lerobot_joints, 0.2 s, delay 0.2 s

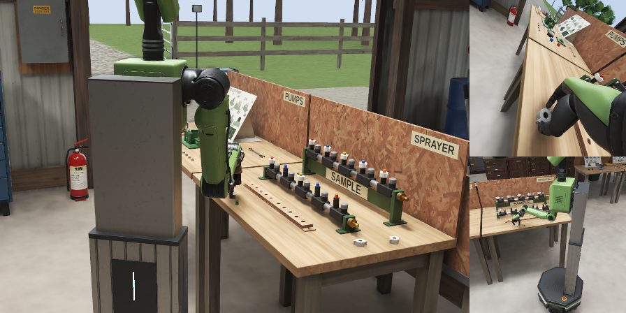R joints 11 0 93 -66 -6, 548 -155 25, 0 -6 -100, 100 9 0, 21, tips 15 22 124, 15 72 125, 6 43 74, -10 40 66. Torso joints 810. Base. Camera -1494 -506 743, 95 16 -27, 17 -99 2
{"j1.pos": 10.6, "j2.pos": -0.3, "j3.pos": 92.6, "j4.pos": -66.1, "j5.pos": -6.1, "grip.pos": 22, "thumb_x.pos": 15.4, "thumb_y.pos": 22.2, "thumb_z.pos": 124.3, "index_x.pos": 15.3, "index_y.pos": 72.5, "index_z.pos": 125.1, "middle_x.pos": 6.4, "middle_y.pos": 43.3, "middle_z.pos": 73.8, "ring_x.pos": -9.9, "ring_y.pos": 40.1, "ring_z.pos": 65.8, "t1.pos": 810.2, "forward.pos": 0.0, "left.pos": 0.0, "turn_left.pos": 0.0}

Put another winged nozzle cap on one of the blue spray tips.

{"j1.pos": 10.1, "j2.pos": 0.1, "j3.pos": 91.4, "j4.pos": -64.2, "j5.pos": -0.5, "grip.pos": 14, "thumb_x.pos": 15.4, "thumb_y.pos": 28.8, "thumb_z.pos": 123.1, "index_x.pos": 15.3, "index_y.pos": 66.3, "index_z.pos": 123.9, "middle_x.pos": 6.5, "middle_y.pos": 43.3, "middle_z.pos": 72.2, "ring_x.pos": -9.9, "ring_y.pos": 40.2, "ring_z.pos": 64.2, "t1.pos": 810.2, "forward.pos": 0.0, "left.pos": 0.0, "turn_left.pos": 0.0}
